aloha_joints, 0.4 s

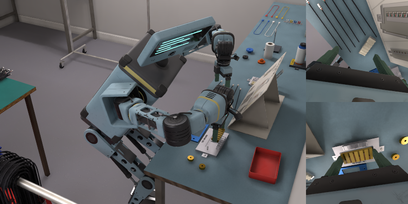R joints 140 34 -94 110 102 -89 82, 479 -125 74, -1 0 -100, -11 -99 0, 87. L joints 140 55 -84 127 -74 98 -69, 414 227 116, 2 0 -100, 62 -78 1, 105. Torso joints 256. Base. Camera 673 -1390 1091, -31 77 -56, 93 36 -2
[2.451, 0.963, -1.473, 2.211, -1.288, 1.718, -1.198, 0.95, 2.440, 0.599, -1.649, 1.918, 1.784, -1.557, 1.425, 0.79, 0.256, 0.000, 0.000, 0.000]

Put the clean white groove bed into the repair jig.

[2.446, 0.875, -1.540, 2.161, -1.335, 1.652, -0.375, 0.95, 2.415, 0.547, -1.669, 1.554, 1.758, -1.591, 1.082, 0.71, 0.256, 0.000, 0.000, 0.000]
